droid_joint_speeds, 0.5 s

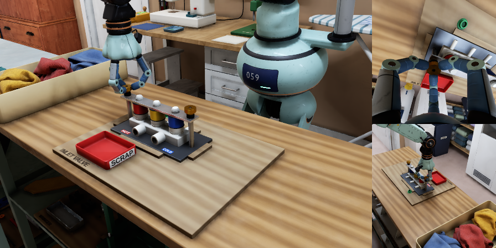R joints 7 41 76 1 55 -92, 582 -76 113, 0 0 -100, 11 99 0, 21, tips 0 -19 132, 16 9 132, -16 8 132. Torso joints 270. Base. Camera 1068 602 436, -64 -62 -46, -68 73 -4

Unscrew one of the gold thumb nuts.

[0.00, 0.01, -0.01, 0.01, 0.01, -2.22, 0.96, 0.000, 0.000, 0.000, 0.002, 0.001, 0.002, -0.003, 0.002, 0.002, 0.000, 0.000, 0.000, 0.000]
